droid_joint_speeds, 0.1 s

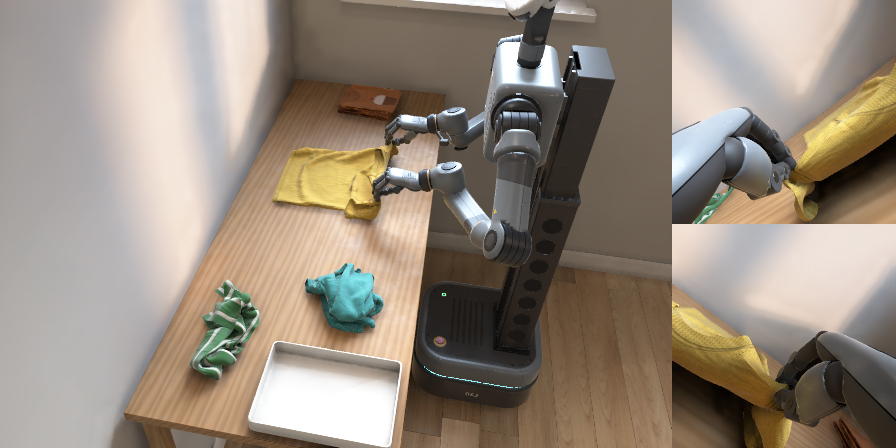R joints -21 43 -48 134 -58 -54 80, 405 -123 87, 56 1 -83, 83 0 57, 0, tips 17 44 121, 24 58 124, 6 57 124, -13 53 121. L joints -4 63 -62 136 -53 -69 97, 403 150 86, 56 3 -83, -83 -1 -56, 0, tips 16 -50 119, 24 -54 124, 6 -55 124, -13 -50 121. Torso joints 699. Base. Camera 265 1555 1208, 14 -73 -66, -98 -20 1

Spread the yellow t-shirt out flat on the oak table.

[-0.31, 0.13, -0.04, -0.01, -0.31, 0.11, 0.34, 1.00, 0.000, 0.000, 0.000, 0.000, 0.000, 0.000, 0.000, 0.000, 0.000, 0.000, 0.000, 0.000, -0.20, 0.03, -0.16, -0.04, -0.26, -0.02, 0.18, 1.00, 0.000, 0.000, 0.000, 0.000, 0.000, 0.000, 0.000, 0.000, 0.000, 0.000, 0.000, 0.000, -0.012, 0.000, 0.000, 0.00]
